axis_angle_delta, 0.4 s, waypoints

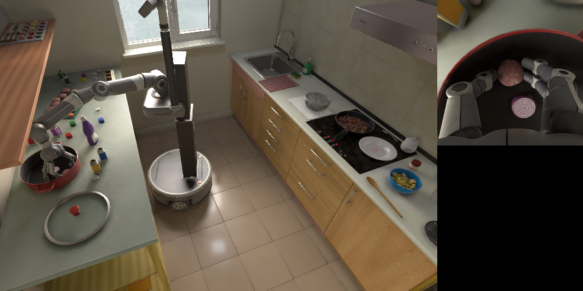R 531 610 30, -26 21 -94, 62 78 1, 51, tips 0 -38 175, 30 31 177, 0 36 178, -30 101 173. Base. Camera -294 1589 1122, -3 -73 -68, -100 4 0

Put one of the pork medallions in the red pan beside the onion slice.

position: 0.1 0.0 -0.1; rotation: 0.66 -0.64 -0.40 0.2; gripper: 5.8; thumb: 0.0 -0.4 0.0; index: 0.0 0.4 0.0; middle: 0.0 0.4 0.0; ring: 0.0 0.0 0.0
base: 0.0 0.0 0.0
